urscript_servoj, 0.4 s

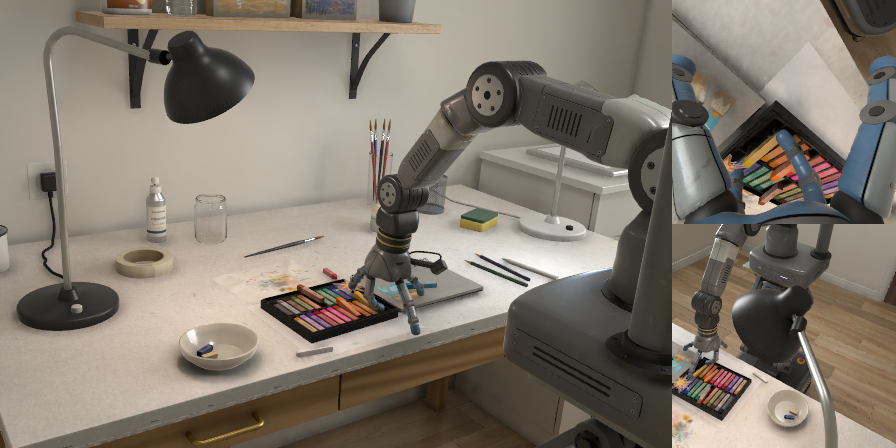R joints -4 73 69 1 30 -90, 520 37 18, 14 2 -99, -5 100 1, 81, tips 0 -97 106, 96 0 108, 0 -2 116, -83 0 118. Torso joints 278. Camera -402 767 560, 79 -53 -31, -55 -84 5
servoj([-0.0662, 1.2735, 1.1976, 0.0250, 0.5252, -1.5759])
rq_move(90)
set_thumb([0.000, -0.097, 0.106])
set_index([0.096, 0.000, 0.108])
set_middle([0.000, -0.002, 0.116])
set_ring([-0.083, 0.000, 0.118])
set_torso([0.278])

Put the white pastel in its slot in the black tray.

servoj([-0.0755, 1.3218, 1.0344, -0.0066, 0.7967, -1.5418])
set_thumb([0.000, -0.098, 0.105])
set_index([0.098, 0.000, 0.106])
